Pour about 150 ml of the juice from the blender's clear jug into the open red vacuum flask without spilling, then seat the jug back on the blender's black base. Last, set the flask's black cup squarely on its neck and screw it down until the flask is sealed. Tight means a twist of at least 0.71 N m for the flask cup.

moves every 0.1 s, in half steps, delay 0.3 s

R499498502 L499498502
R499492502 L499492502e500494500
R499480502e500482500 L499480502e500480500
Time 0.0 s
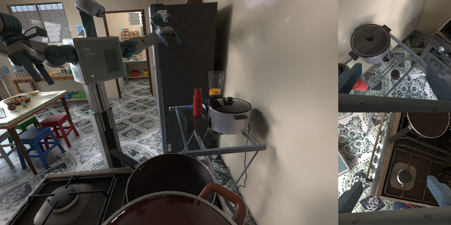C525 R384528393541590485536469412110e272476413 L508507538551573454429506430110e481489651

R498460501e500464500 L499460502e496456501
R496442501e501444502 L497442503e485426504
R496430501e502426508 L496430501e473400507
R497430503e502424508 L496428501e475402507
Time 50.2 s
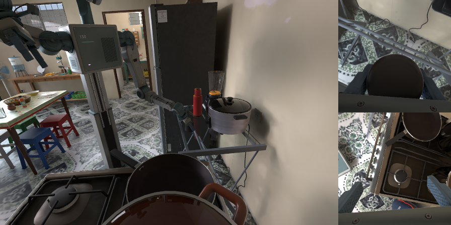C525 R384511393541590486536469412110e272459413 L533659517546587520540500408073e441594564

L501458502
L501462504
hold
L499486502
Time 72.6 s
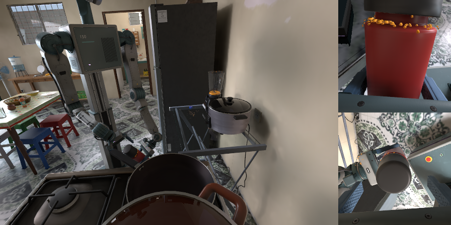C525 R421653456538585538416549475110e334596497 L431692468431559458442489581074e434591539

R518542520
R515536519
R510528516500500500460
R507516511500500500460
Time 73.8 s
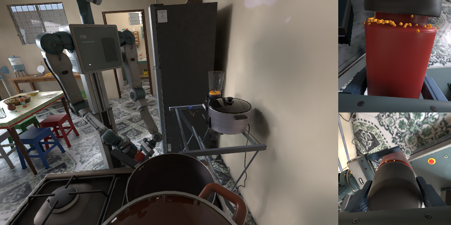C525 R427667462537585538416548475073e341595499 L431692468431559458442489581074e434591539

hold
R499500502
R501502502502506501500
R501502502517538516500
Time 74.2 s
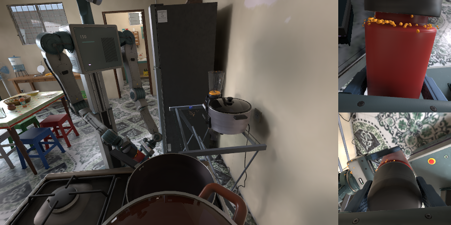C525 R427667462537585538416548475073e341595499 L431692469431559458442490581074e434591539

R501500502531574533500 L500494500
R501500502545604546500
R501500502551620553500
R501500502554626556500 L500494500
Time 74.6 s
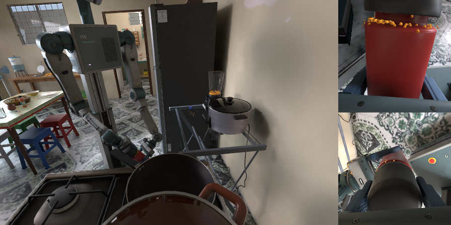C525 R427667462537585538414547479073e341595499 L431692469431559459442489581074e434591539

R501500502554628556500
R501500502555628558500
R501500502555626558500
R501500502555626558500
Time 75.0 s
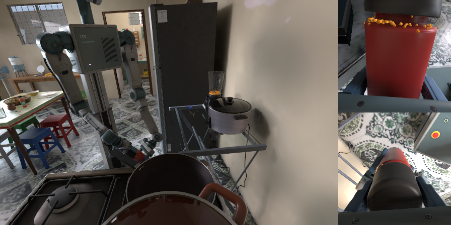C525 R427667462537584539411520541073e341595498 L431692469431559459442489581074e434591539

R500500500553626559500
R498500501553628559500
R498500501553628559500
R498500501553628559500
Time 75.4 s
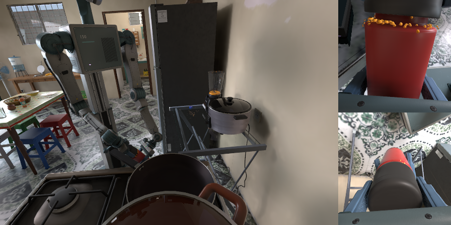C525 R427667462537584539458478588073e341595498 L431692468431559458442489581074e434590539

R498500501555626558500
R498500501555626558500
R498500501555626558500
R498500501555626558500
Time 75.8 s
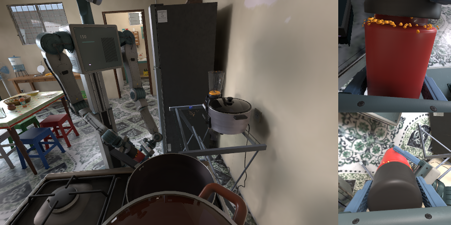C525 R427667462537585538531450581073e341595499 L431692468431559458442489581074e434590539

R498500501555626558500
R498500501555626558500
R498500501555626558500
R498500501555626558500
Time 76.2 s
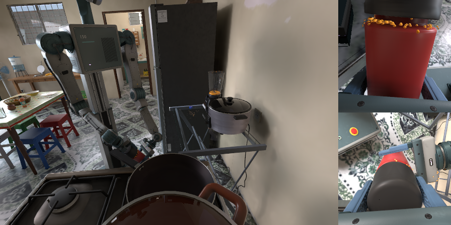C525 R427667462538585538584452523073e341595499 L431692468431559459442489581074e434591539

R498498501555626558500
R496498501555624558500
R496498501555624558500
R496498501556624558500
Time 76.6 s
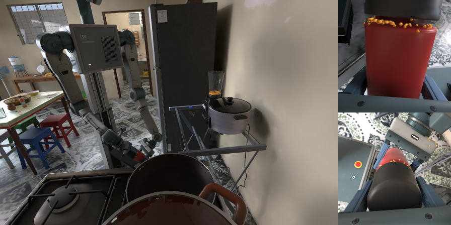C525 R427667462538585538589478460073e341595499 L431692468431559459442489581074e434591539

R496498501554620554500
R496498501540588541500
hold
hold
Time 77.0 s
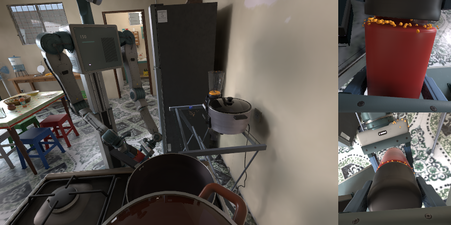C525 R427667462537585538535525410073e341595499 L431692468431559459442489581074e434591539

hold
hold
R499498502501500502500
hold
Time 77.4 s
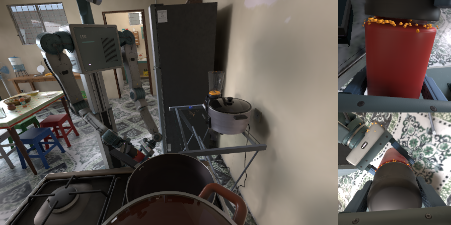C525 R427667462537585538494543410073e341595499 L431692468431559459442489581074e433591539

hold
R498496501501500502518
hold
hold
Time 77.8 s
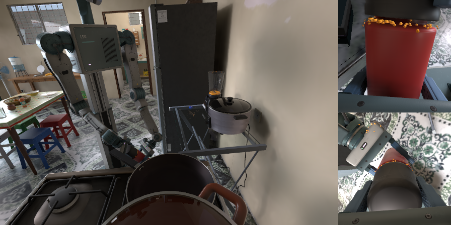C525 R427667462537585538493543410073e341595499 L431692468431559459442489581074e434591539

hold
R499498502500498500500
R499498502
R499498502492482492500
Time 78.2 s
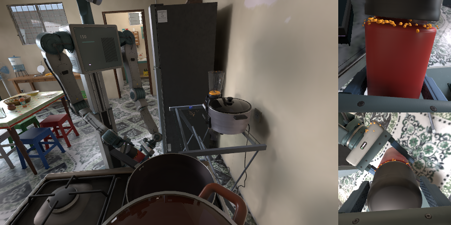C525 R427667462537585538492544410091e341595499 L431692468431559458442489581074e434591539

R499498502477446475500
R498498501461410461500
R498498501451386449500
R500496500446378446500
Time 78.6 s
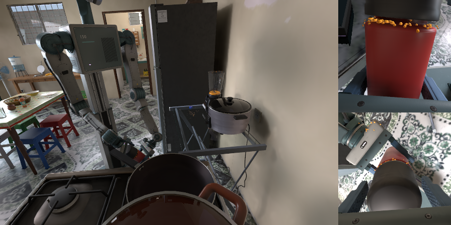C525 R427667462537585538494543410091e341595499 L431692468431559458442489581074e434591539

R500496500446374444500
R501496502444374442500
R499498502445372442500
R499498502445372442500
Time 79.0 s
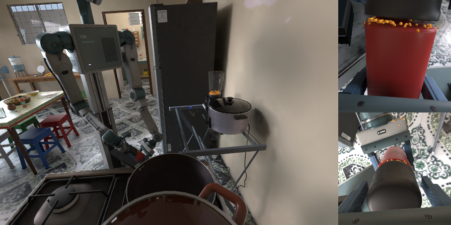C525 R427667462536585538550517415091e341595499 L431692468431559458442489581074e434591539

R498498501444372444500
R498498501452390451500
R498498501467426467500
hold
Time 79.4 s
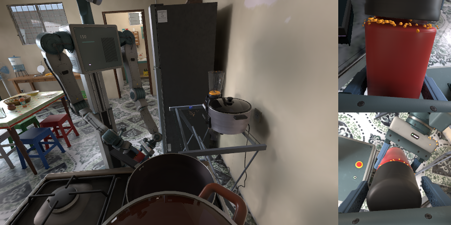C525 R427667462537585538591475468091e341595499 L431692468431559458442489581074e434591539

hold
R499498502499496498460
R499498502500500500460
R499498502500500500460
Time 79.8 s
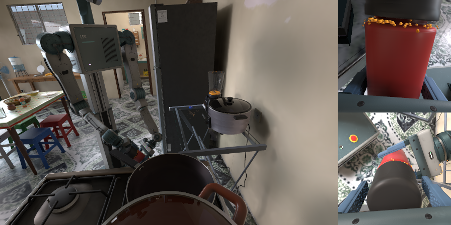C525 R427667462537585537587454519091e341595499 L431692468431559458442489581074e434591539

R500496500500500500460
R498496501500500500490
R498498501500500500490
R499498502506516507490
